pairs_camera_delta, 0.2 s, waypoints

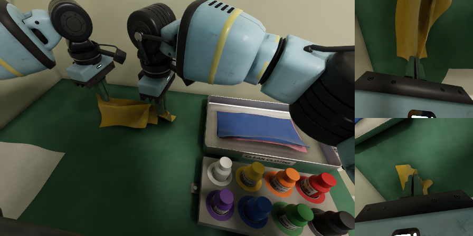R -45 -26 437, 0 67 74, -32 70 -64, 3. L -221 -67 473, 0 66 75, -32 71 -63, 2. Base. Head 10 48. Camera 398, 0 -67 -74

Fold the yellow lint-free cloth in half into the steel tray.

R: position x=+1 y=-17 z=-16 rotation rx=+0.0 ry=-0.7 rz=-0.7 grip=+3 | L: position x=+0 y=-15 z=-17 rotation rx=+0.1 ry=-0.6 rz=-0.6 grip=-2 | base forward=+0 left=+0 turn_left=+0.0 | head pan=-0.1 tilt=+0.0
